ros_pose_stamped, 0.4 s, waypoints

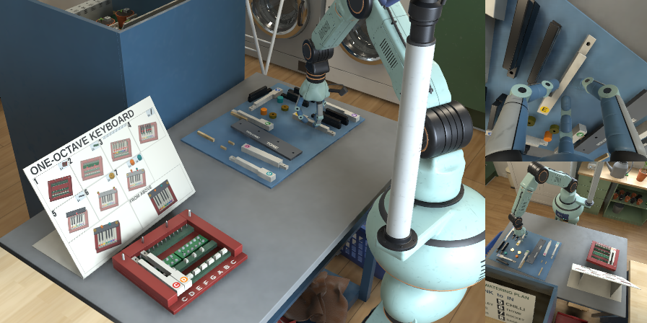R 509 -190 37, 0 -1 -100, -8 100 -1, 26, tips 0 -21 146, 18 10 147, -18 10 147. Base. Camera -576 1213 1140, 57 -57 -59, -70 -71 1
pose: {position: {x: 0.5092, y: -0.1896, z: 0.0370}, orientation: {x: 0.038, y: -0.999, z: 0.004, w: 0.002}}
gripper: {position: 0.0262}
thumb: {thumb_x: 0.0000, thumb_y: -0.0212, thumb_z: 0.1464}
index: {index_x: 0.0184, index_y: 0.0102, index_z: 0.1469}
middle: {middle_x: -0.0183, middle_y: 0.0104, middle_z: 0.1468}
base: {forward: 0.0000, left: 0.0000, turn_left: 0.000}

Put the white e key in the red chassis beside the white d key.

pose: {position: {x: 0.5093, y: -0.1896, z: 0.0368}, orientation: {x: 0.038, y: -0.999, z: 0.004, w: 0.002}}
gripper: {position: 0.0142}
thumb: {thumb_x: 0.0000, thumb_y: -0.0152, thumb_z: 0.1465}
index: {index_x: 0.0127, index_y: 0.0069, index_z: 0.1469}
middle: {middle_x: -0.0133, middle_y: 0.0074, middle_z: 0.1468}
